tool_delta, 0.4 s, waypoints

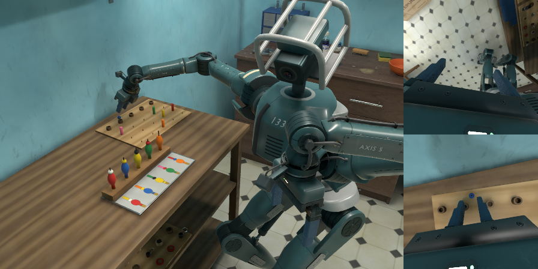R -372 751 1437, -43 87 24, 48 0 88, 30. L 175 541 536, 0 100 0, -33 0 94, 110. Base. Camera 822, -1 53 85, 100 2 0

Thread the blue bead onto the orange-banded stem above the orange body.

R501501553500500500500 B500500500
